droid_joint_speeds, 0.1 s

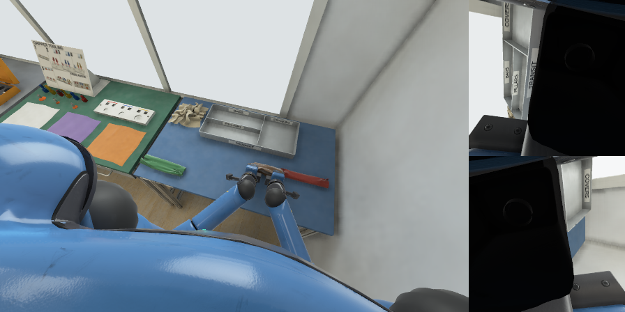R joints -31 -10 103 -32 -50 -48, 501 -66 120, 78 0 -63, 63 0 78, 4. L joints -34 -9 101 -34 -51 -44, 501 47 121, 78 -1 -63, -63 -1 -78, 4. Torso joints 806. Base. Camera 95 20 896, 49 15 -86, 29 -96 0

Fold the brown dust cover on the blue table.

[-0.09, -0.16, -0.05, -0.20, 0.18, 0.30, 0.98, -0.15, -0.11, -0.10, -0.27, 0.14, 0.38, 1.00, 0.000, 0.000, 0.000, 0.00]
